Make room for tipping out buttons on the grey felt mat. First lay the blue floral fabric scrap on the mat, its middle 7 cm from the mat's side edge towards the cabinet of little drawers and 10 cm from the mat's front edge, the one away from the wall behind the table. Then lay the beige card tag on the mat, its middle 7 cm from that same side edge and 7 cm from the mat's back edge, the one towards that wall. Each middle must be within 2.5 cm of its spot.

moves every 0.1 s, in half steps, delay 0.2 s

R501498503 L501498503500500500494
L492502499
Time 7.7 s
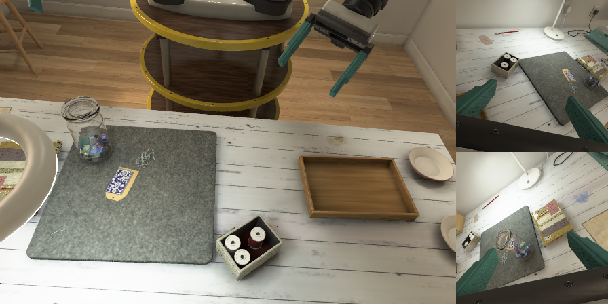C550 R400583404519561423407536506110e430470484 L548590379443554437423492563110e576474459

L476508495501500498487
L457512490
L441516486503500497481
L426520481504500495500
L412524478505502493494
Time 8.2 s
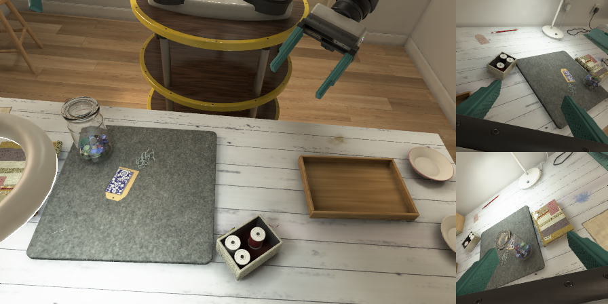C550 R400583404519561423407536506110e430470484 L542591377444554438423493563097e575474456

L406528478505502491500
L405528475505500491493
L405528475507500492500
L404528477508502490494
L404528477506502489500
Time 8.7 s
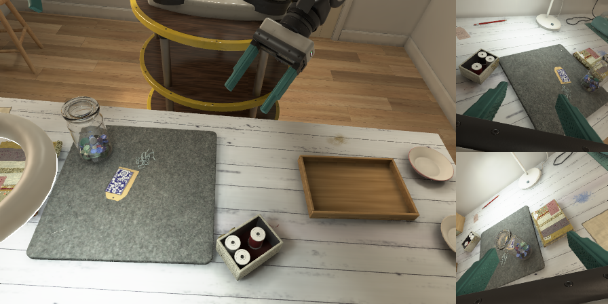C550 R400583404519561423407536506110e430470484 L518599371447561441423494564078e566477445

L405528475506500489500
L407528476508500490500
L407528476508502490500e402520472
L409532474506502489500e384524478
L407536474506500489500e382530484
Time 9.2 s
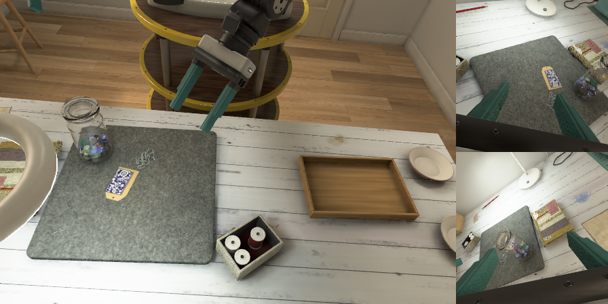C550 R400583404518561423407536506110e430470484 L489608363453571448424497565072e547482434

L412542473505500491500e387540483
L417548471505500493500e396548482
L428552471505500493500e410554479
L441556474502500494500
L457554478501500496500
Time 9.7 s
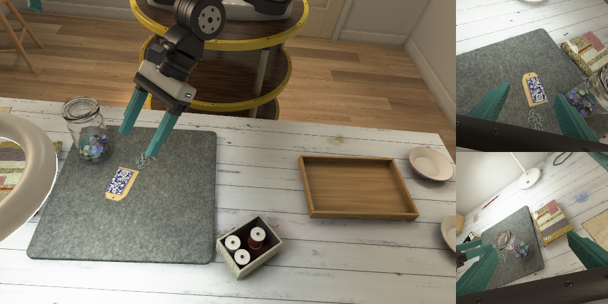C550 R400583404518561423407536506110e430470484 L463620355458578453425499566072e516491428

L473548481
L485536488
L492524493
L499512497
hold
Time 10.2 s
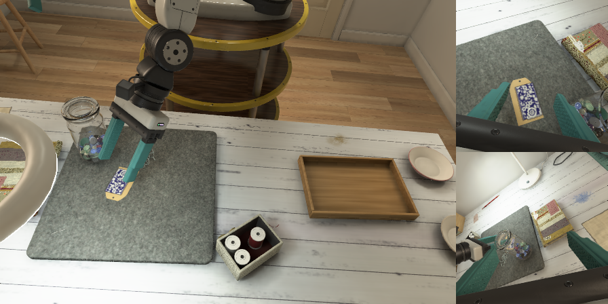C550 R400583404519561423407536506110e430470484 L454634349460580455425500566072e503504423

L502498501
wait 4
L503496503
hold
hold
L501498503500500500460
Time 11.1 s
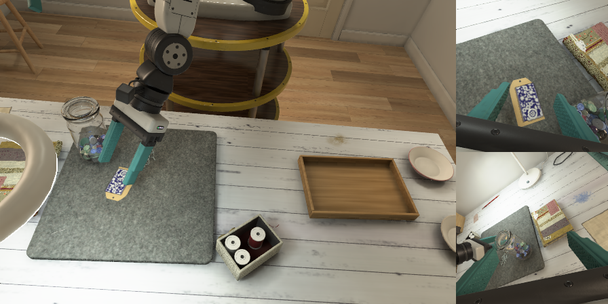C550 R400583404519561423407536506110e430470484 L454634349460579454425500566072e502506422

L502502501500500500460
L501506498500500500460
L501508498
L501508498
L501508498500500500467
L501508498
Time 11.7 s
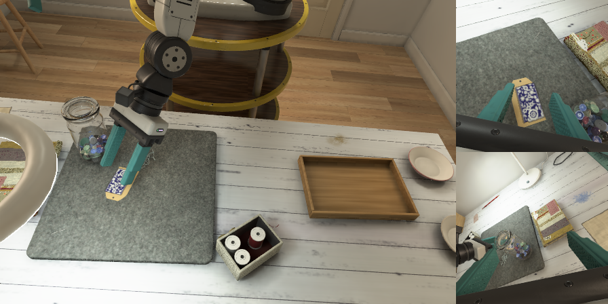C550 R400583404519561423407536506110e430470484 L453636348460580454425500566057e502507421

L500508500
L500508500
L499508497
L499508497
L501508498
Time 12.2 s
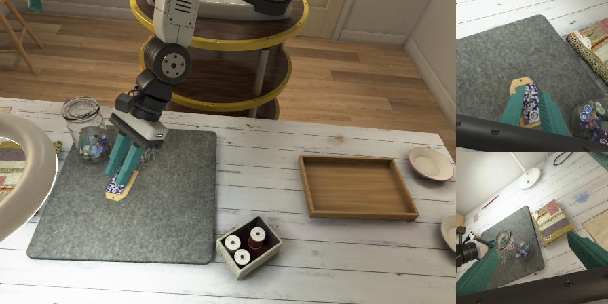C550 R400583404519561423407536506110e430470484 L453639348460580455425500566024e501509420

L502508501
L501508503
L501508503
L502508501
L501498503
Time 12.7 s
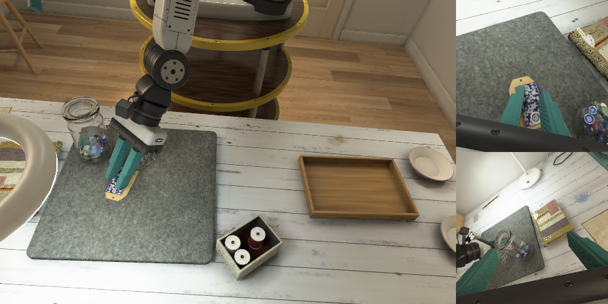C550 R400583404519561423407536506110e430470484 L453642347460580455425500566024e500512419

hold
L502500501
L504498501
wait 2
L502498501500500500490
L502498501500500500490
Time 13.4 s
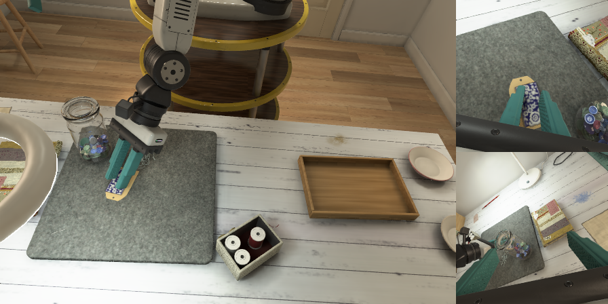C550 R400583404519561423407536506110e430470484 L453642347460580455425500566024e500512419

L502498501500500500490
L501498503500500500490
L501498503500500500493
L501498503500500500493
L502498501500500500493
L502498501499500502494
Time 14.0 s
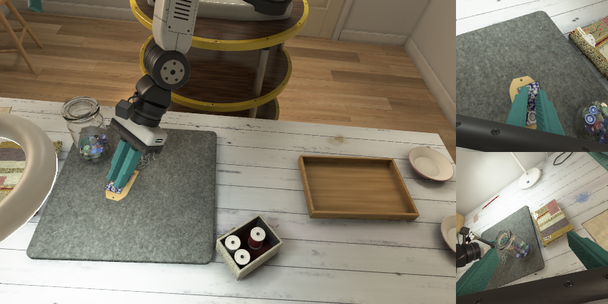C550 R400583404519561423407536506110e430470484 L453642347461580455425500566014e500512419

hold
hold
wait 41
L501494503
L501486503
L503476503
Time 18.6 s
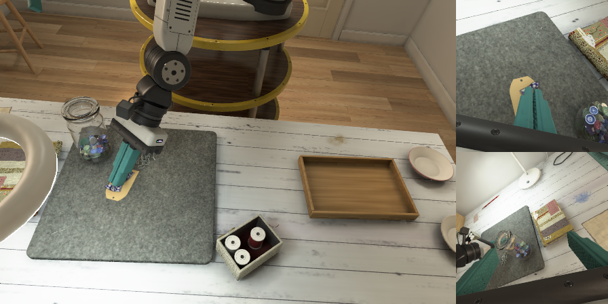C550 R400583404519561423407536506110e430470484 L453642347460580455425500566002e500512419

L507470505
L511470506
L512470507
L511480506
hold
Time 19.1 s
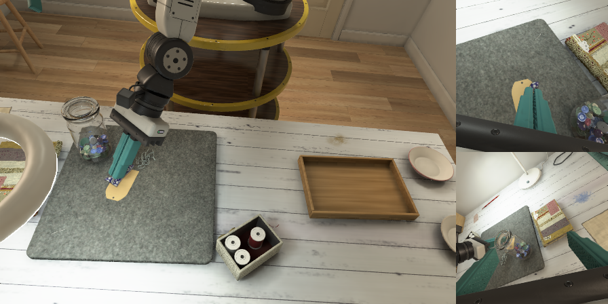C550 R400583404519561423407536506110e430470484 L454636347460580454425500566002e503507421

hold
L516490508
L534484517501498498500
L550484525501496498500
L563490532501492498500
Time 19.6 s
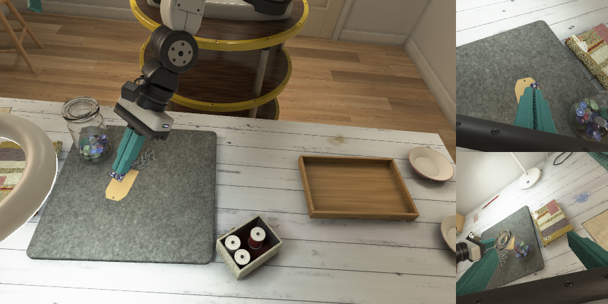C550 R400583404519561423407536506110e430470484 L457632349460580454424500565002e505504422

L581496539501486498500
L592502545503484497500
L586516543503484497500e486494514
L572530536503488499500e478512502
L550538525501492498500e478524490
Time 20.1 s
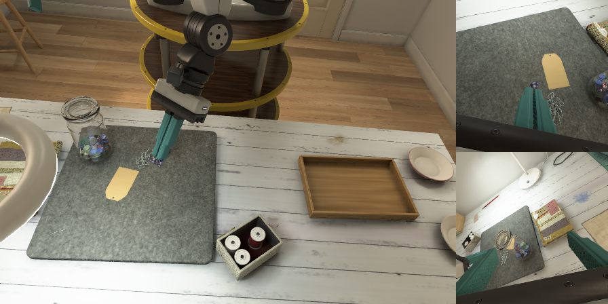C550 R400583404519561423407536506110e430470484 L478631359467581452418500557002e506496428

L532540516501494498500e481530482
L518532509e485526484
L509520505e492520488
L505510504e494512493
L501504503500500500523
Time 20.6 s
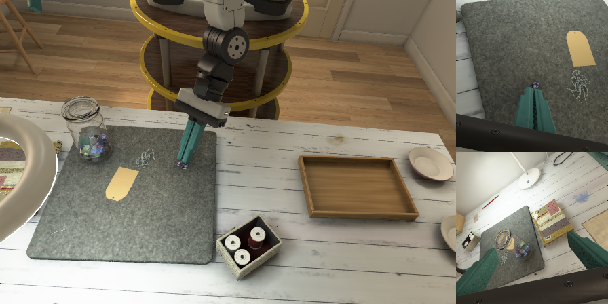C550 R400583404519561423407536506110e430470484 L488641364471582451414501552002e501502426

hold
L501500503
hold
hold
hold
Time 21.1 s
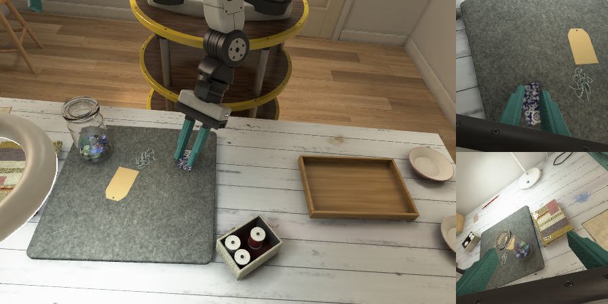C550 R400583404519561423407536506110e430470484 L488642364471582451414501552025e500503426

L498492499
L494482498500500500515
L487468495
L478458490499498502529e497476525
L459458478497496501500e475484531
L442466467497494501540e465496530
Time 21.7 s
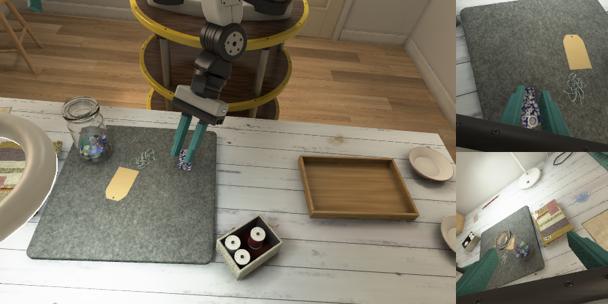C550 R400583404519561423407536506110e430470484 L486637363471582451414500551025e501500428

L427480460497492501500e450516526
L418492456497490503500e437532521
L420502457497490503500e439542514
L430512463497494501500e449546506
L449522472497496501500e460544498
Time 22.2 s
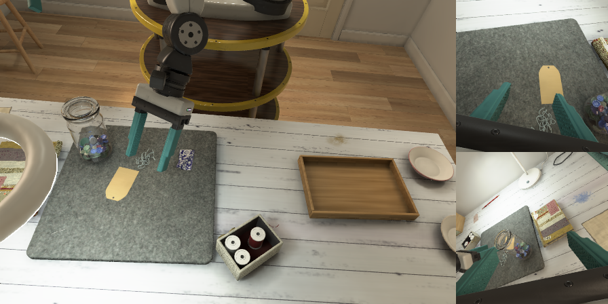C550 R400583404519561423407536506110e430470484 L467631352473580447411500545068e490501435

L465526480e473542492
L480522490e481532493
L491516496e487522495
L496508499e495512496
Le499506497
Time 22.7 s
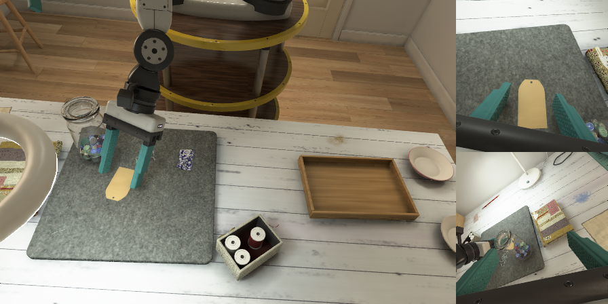C550 R400583404519561423407536506110e430470484 L455638346474580446410500543068e481511435

hold
hold
L501500503
L502502501
L500506500
L500506500
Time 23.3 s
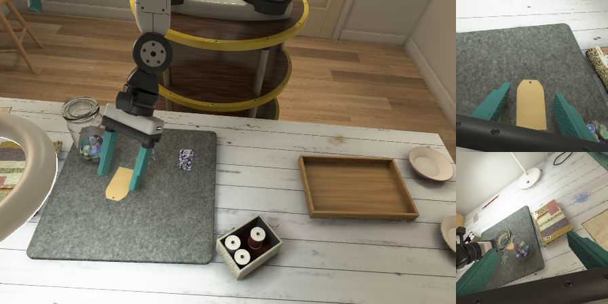C550 R400583404519561423407536506110e430470484 L455639346474580446410500543068e480513435

L502506501
L504508501
L502510501
L501510503498500499500
L501508503
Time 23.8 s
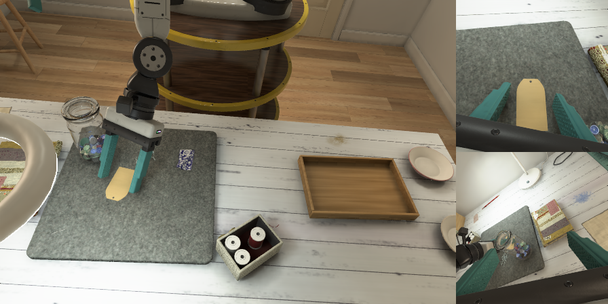C550 R400583404519561423407536506110e430470484 L455641346474580446410500543068e479515434

L501498503500500500500
hold
hold
hold
hold
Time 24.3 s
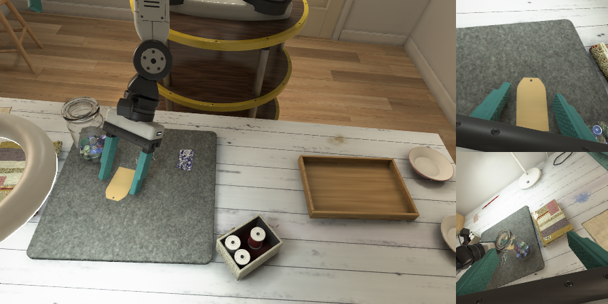C550 R400583404519561423407536506110e430470484 L455642346474580445410500543068e478516434

hold
L502498501500500500476
hold
hold
hold
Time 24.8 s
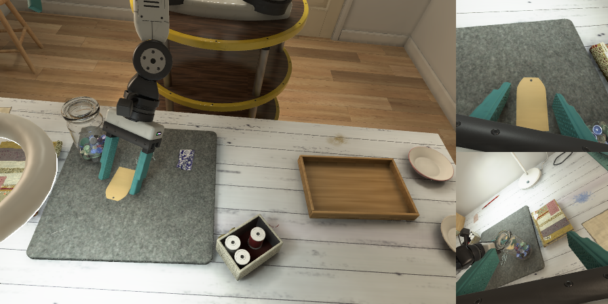C550 R400583404519561423407536506110e430470484 L455642346474580445410500543068e478516434

hold
hold
L501498503
L501494503
L501486503
